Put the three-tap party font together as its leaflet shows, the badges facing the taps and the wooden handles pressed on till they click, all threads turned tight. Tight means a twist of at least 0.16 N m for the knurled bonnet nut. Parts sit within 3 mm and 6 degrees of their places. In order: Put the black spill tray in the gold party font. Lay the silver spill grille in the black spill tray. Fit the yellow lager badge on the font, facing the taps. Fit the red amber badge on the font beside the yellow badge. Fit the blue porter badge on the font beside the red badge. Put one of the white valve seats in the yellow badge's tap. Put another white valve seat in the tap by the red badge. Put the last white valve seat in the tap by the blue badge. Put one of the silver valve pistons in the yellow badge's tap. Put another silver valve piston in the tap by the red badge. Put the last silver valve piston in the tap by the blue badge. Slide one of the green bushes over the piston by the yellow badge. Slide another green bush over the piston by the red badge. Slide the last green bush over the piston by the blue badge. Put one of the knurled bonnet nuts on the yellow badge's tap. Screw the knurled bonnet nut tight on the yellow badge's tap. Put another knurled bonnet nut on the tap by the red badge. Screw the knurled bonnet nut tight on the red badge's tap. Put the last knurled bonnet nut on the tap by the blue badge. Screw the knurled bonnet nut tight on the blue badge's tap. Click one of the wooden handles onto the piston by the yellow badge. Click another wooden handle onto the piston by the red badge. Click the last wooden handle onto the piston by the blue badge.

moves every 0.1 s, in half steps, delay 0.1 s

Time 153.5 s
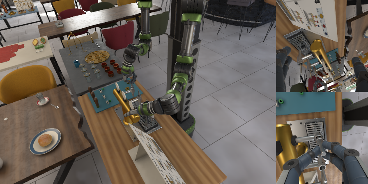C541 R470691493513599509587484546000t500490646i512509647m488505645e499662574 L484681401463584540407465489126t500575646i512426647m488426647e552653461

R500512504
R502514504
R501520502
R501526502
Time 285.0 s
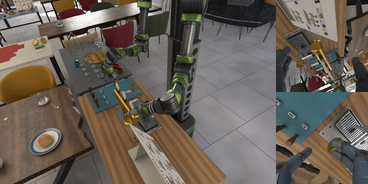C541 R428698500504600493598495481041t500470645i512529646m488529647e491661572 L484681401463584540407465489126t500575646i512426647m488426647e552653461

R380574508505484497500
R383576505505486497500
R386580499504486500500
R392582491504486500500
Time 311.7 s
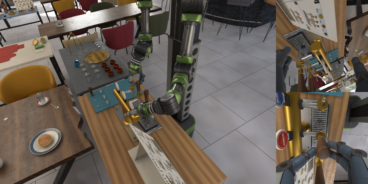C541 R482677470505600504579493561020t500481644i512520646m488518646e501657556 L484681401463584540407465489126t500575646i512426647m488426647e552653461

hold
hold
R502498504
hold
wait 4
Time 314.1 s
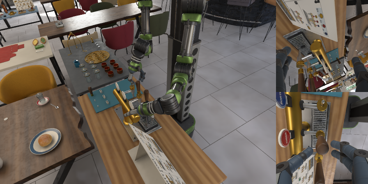C541 R482673470505600504579493561037t500472645i512527647m488527647e500656555 L484681402463584540407465489126t500575646i512426647m488426647e552653461

R400484564500526500500
R388510570500528500500
R385526574500528500500
R386534571500528500500
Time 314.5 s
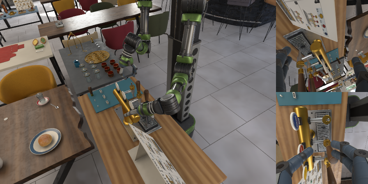C541 R469667478506600503586493551037t500472645i512527647m488527647e496657558 L484681401463584540407465489126t500575646i512426647m488426647e552653461

R389540572501528502500
R388544570501528502500
R389546572501528502500
R388548570500526500500
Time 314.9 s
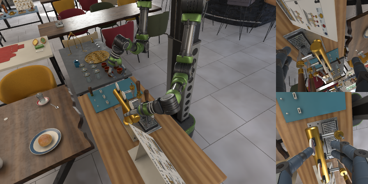C541 R447674491507600502594493535037t500472645i512527647m488527647e491659565 L484681402463584540407465489126t500575646i512426647m488426647e552653461

R390550571500526500500
R389552569501528502500
R391552568501528502500
R391554568501528502500
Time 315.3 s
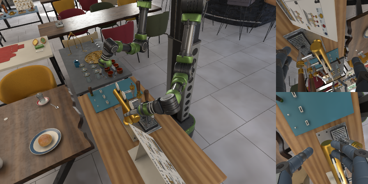C541 R428683502507600501598492519037t500472645i512527647m488527647e488660570 L484681402463584540407465489126t500575646i512426647m488426647e552653461

R393556567499528503500
R393558567499528503500
R393558567499528503500
R395562566501528502500
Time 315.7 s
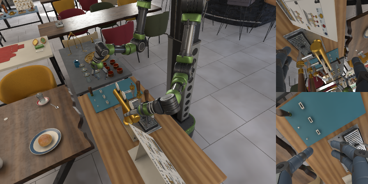C541 R410693513507600500600493503037t500472645i512527647m488527647e483659572 L484681401463584540407465489126t500575646i512426647m488426647e552653461

R397564565501526502500
R398566565501526502500
R398570565499528503500
R402574563499528503500
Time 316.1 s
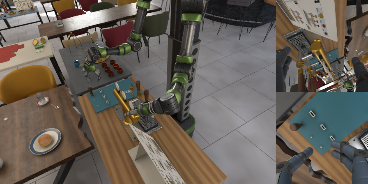C541 R392703524508600500599492487037t500472645i512527647m488527647e475657572 L484681402463584540407465489126t500575646i512426647m488426647e552653461

R404580559499526503500
R422578550501520502500
R444572536
R468552521
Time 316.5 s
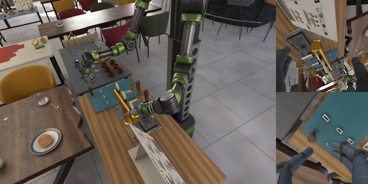C541 R376717533507600498596493472037t500472645i512527647m488527647e465653571 L484681402463584540407465489126t500575646i512426647m488426647e552653461

hold
hold
hold
hold
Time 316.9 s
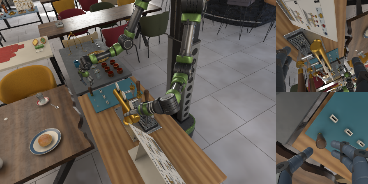C541 R372723536507600498595493470037t500472645i512527647m488527647e461651571 L484681402463584540407465489126t500575646i512426647m488426647e552653461

hold
R499512503497500499500
R499524503
R499542503
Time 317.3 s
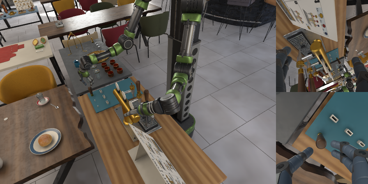C541 R372724536506600498595493471037t500472645i512527647m488527647e461651571 L484681402463584540407465489126t500575646i512426647m488426647e552653461

R499550503
R501546502
R501532502
R501518502
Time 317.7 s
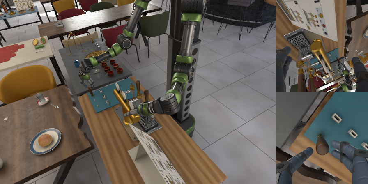C541 R371732536507600498595492471037t500472645i512527647m488527647e458649570 L484681402463584540407465489126t500575646i512426647m488426647e552653461

hold
hold
hold
hold
Rt500504501i500495500m500495500
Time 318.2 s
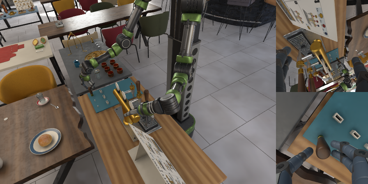C541 R371734536507600497595493471037t500472645i512527647m488527647e457648569 L484681402463584540407465489126t500575646i512426647m488426647e552653461

hold
Rt500504500i500495500m500495500
Rt500506500i500495500m500495500
Rt500506500i500495500m500495500
Rt500505500i500495500m500495500
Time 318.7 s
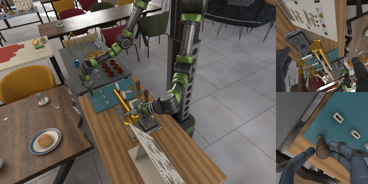C541 R371734536507600497595493471027t500477646i512521647m488522647e457648569 L484681402463584540407465489126t500575646i512426647m488426647e552653461

Rt500502500i500499500m500499500
Rt500510496i500492497m500493497
Rt500519491i500485494m500486494
Rt500525488i500480492m500481492
R501490502
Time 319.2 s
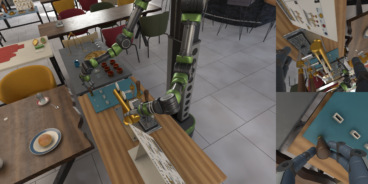C541 R371734536507600497595493471021t500481645i512520647m488519646e457648569 L484681402463584540407465489126t500575646i512426647m488426647e552653461

R501478502m500481493
R503464501t500522490
R503454501
R504456503
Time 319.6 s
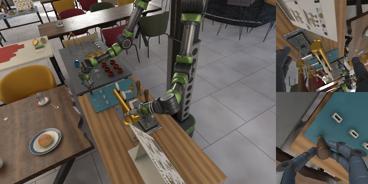C541 R371731536507600497595493471020t500482645i512520647m488519646e458649570 L484681402463584540407465489126t500575646i512426647m488426647e552653461

R501470502
hold
R501494502
hold
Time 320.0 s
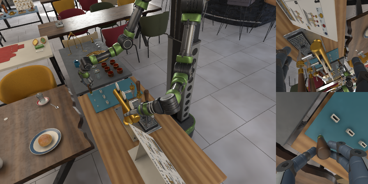C541 R371726536507600497595493471020t500482645i512520647m488519646e460650570 L484681402463584540407465489126t500575646i512426647m488426647e552653461

hold
R518468495500492500500
R536438488500484500500
R562416476500476500500
R584410467499472498500
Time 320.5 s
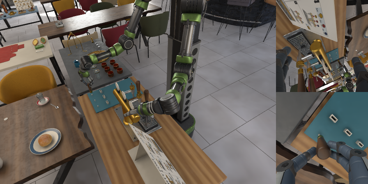C541 R373722535507600498596493474020t500482645i512520647m488519646e463652571 L484681402463584540407465489126t500575646i512426647m488426647e552653461

R600412459501470497500
R607416455501470497500
R611422453501470497500
R614426454501470497500
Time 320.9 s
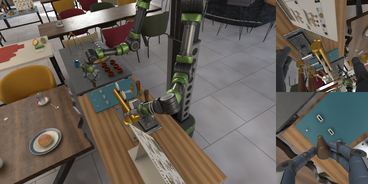C541 R388707528507600499599493490020t500482645i512520647m488519646e475658574 L484681402463584540407465489126t500575646i512426647m488426647e552653461

R615428453501470497500
R617430452501468497500
R617432452499468498500
R619436451499470498500
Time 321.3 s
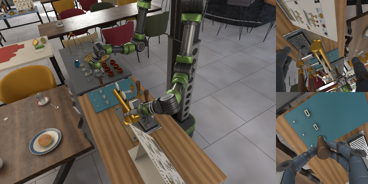C541 R407695520507600501599492508020t500482645i512520647m488519646e484661576 L484681402463584540407465489126t500575646i512426647m488426647e552653461

R619438451501470497500
R621440450501470497500
R621440450500468496500
R623442449500468496500
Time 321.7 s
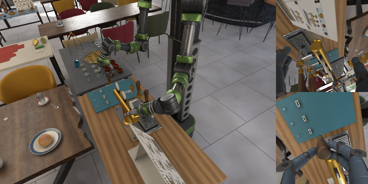C541 R427684512507600503596492525020t500482645i512520647m488519646e490662576 L484681402463584540407465489126t500575646i512426647m488426647e552653461

R623444449501470497500i500480492
R624448448501470497500
R626452448499470498500
R623458449499472498500
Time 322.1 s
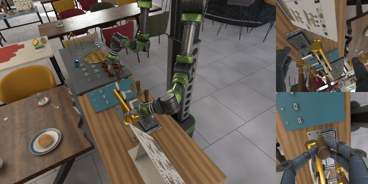C541 R445676504507600504591491540020t500482645i512519647m488519646e494662574 L484681402463584540407465489126t500575646i512426647m488426647e552653461

R606472456499480498500
R582488466
R549498481
R523500492
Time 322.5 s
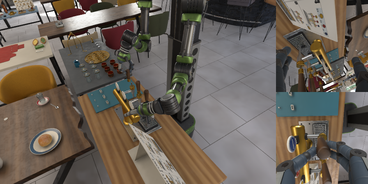C541 R466670495507600505584491553020t500482645i512519646m488519646e497661570 L484681401463584540407465489126t500575646i512426647m488426647e552653461

R509500500
hold
hold
hold
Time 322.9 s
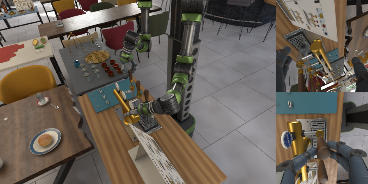C541 R469670494507600505584491554020t500482645i512519646m488519646e498661570 L484681402463584540407465489126t500575646i512426647m488426647e552653461

hold
R500502504499500498500
R498504505
R498508505
R500510504
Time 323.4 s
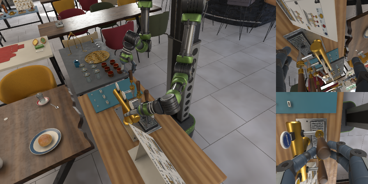C541 R469671494508600505584490554020t500482645i512519646m488519646e498661570 L484681401463584540407465489126t500575646i512426647m488426647e552653461

R499512503
R501512502
R501516502t500521491
R502518504
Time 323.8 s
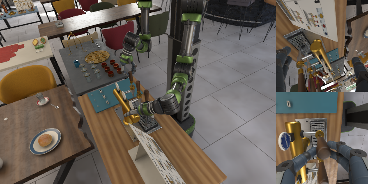C541 R469673494509600505584490554020t500482645i512519646m488519646e498662571 L484681402463584540407465489126t500575646i512426647m488426647e552653461

R500518504
R500514504
hold
hold
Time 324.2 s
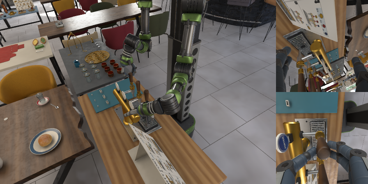C541 R469676494508600505584490554020t500482645i512519646m488519646e499662573 L484681402463584540407465489126t500575646i512426647m488426647e552653461

hold
hold
R501504502
R502508504
R500512504
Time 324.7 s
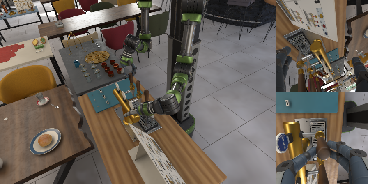C541 R469677494508600505584490554020t500482645i512519646m488519646e499662573 L484681401463584540407465489126t500575646i512426647m488426647e552653461

R500514504
R500518504
R500520504
R500520504
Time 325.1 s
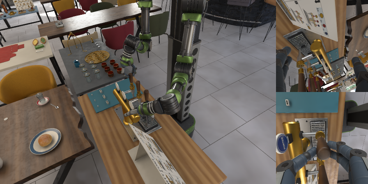C541 R469677494508600504584491554020t500482644i512519646m488519646e499662574 L484681402463584540407465489126t500575646i512426647m488426647e552653461

Rt500522490i500481493
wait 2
R502506504
R502498504
R502494504
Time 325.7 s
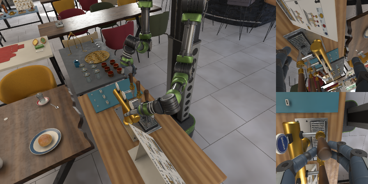C541 R468678494508600504584491554019t500483644i512520646m488520646e499662574 L484681402463584540407465489126t500575646i512426647m488426647e552653461

R500492504
R502492504
hold
hold
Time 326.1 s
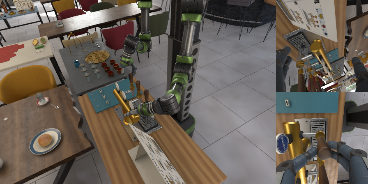C541 R468677494509600505584490554020t500483644i512520647m488520646e499662574 L484681401463584540407465489126t500575646i512426647m488426647e552653461

hold
hold
R502498504
hold
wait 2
